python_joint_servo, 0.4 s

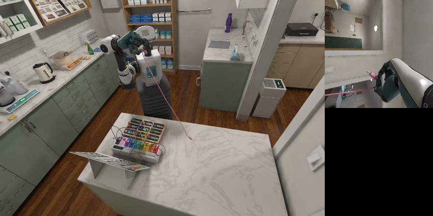R joints 96 4 83 60 -81 -53, 576 -77 1611, 86 43 -26, -21 78 59, 0, tips 17 38 107, 20 53 109, 7 45 63, -11 43 56, -22 42 51. Torso joints 366. Base. Camera 1305 -137 1898, -73 11 -68, 24 97 -9
arm.servo_j([1.680, 0.075, 1.455, 1.046, -1.415, -0.922])
arm.gripper.move(0.000)
arm.move_thumb(0.017, 0.038, 0.107)
arm.move_index(0.020, 0.053, 0.109)
arm.move_middle(0.007, 0.045, 0.063)
arm.move_ring(-0.011, 0.043, 0.056)
arm.move_little(-0.022, 0.042, 0.051)
torso.move(0.366)
base.move(0.000, 0.000, 0.000)

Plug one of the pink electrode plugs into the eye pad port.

arm.servo_j([1.629, -0.082, 1.305, 1.054, -1.302, -1.077])
arm.move_thumb(0.018, 0.044, 0.103)
arm.move_index(0.020, 0.045, 0.104)
arm.move_ring(-0.010, 0.043, 0.056)
arm.move_little(-0.021, 0.042, 0.051)
